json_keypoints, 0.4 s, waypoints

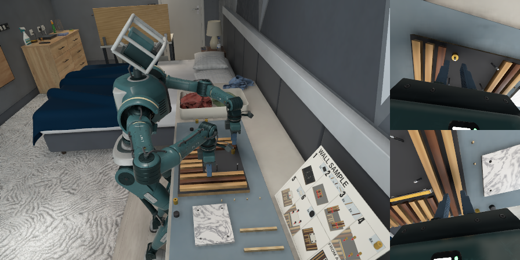R 325 -316 122, 0 0 -100, -2 -100 0, 26. L 474 -82 112, 0 0 -100, -1 -100 0, 27. Base. Camera 264 -1155 858, 1 85 -53, 100 -5 -5
{"right": {"points": [324.9, -315.9, 242.1, 325.8, -292.7, 122.0, 325.1, -339.1, 122.1]}, "left": {"points": [473.7, -81.9, 232.1, 473.4, -105.4, 112.1, 474.1, -58.6, 112.0]}, "base": [0.0, 0.0, 0.000]}

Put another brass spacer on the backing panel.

{"base": [-4.7, -13.2, 0.000]}
